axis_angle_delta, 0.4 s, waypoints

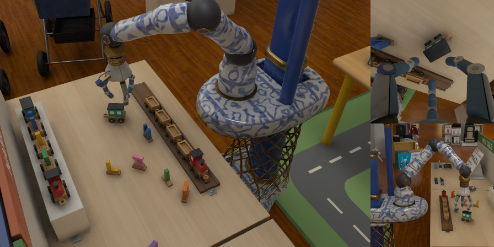R 469 -128 922, -1 -1 -100, -4 -100 1, 62, tips 0 -39 146, 34 20 146, -34 19 146. Base. Camera 765 905 1796, -34 -63 -70, -88 47 0

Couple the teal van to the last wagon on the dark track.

position: 2.6 -0.5 -0.6; rotation: 0.02 -0.03 -1.00 27.7; gripper: 6.2; thumb: 0.0 0.0 0.0; index: 0.0 0.0 0.0; middle: 0.0 0.0 0.0
base: 0.0 0.0 0.0
